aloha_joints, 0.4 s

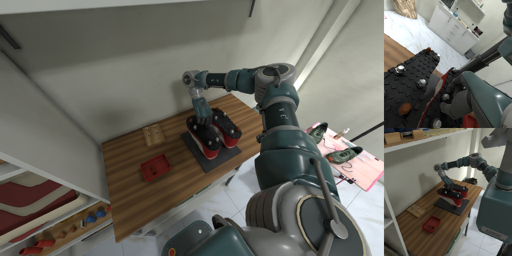R joints 96 50 -113 75 -66 108 25, 482 -327 193, 0 0 -100, -100 3 0, 14, tips 15 27 125, 15 68 126, 6 43 73, -10 39 64, -21 39 59. Torso joints 719. Base. Head -30 49. Camera 122 -44 677, 57 -33 -76, -50 -87 0
[1.681, 0.873, -1.970, 1.308, -1.148, 1.877, 0.434, 0.14, 0.015, 0.027, 0.125, 0.015, 0.068, 0.126, 0.006, 0.043, 0.073, -0.010, 0.039, 0.064, -0.021, 0.039, 0.059, 0.719, 0.000, 0.000, 0.000, -0.525, 0.855]

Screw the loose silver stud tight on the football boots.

[1.766, 0.872, -2.062, 1.631, -1.586, 1.869, -0.186, 0.14, 0.015, 0.027, 0.125, 0.015, 0.067, 0.126, 0.006, 0.043, 0.074, -0.010, 0.040, 0.065, -0.021, 0.039, 0.059, 0.719, 0.000, 0.000, 0.000, -0.525, 0.855]
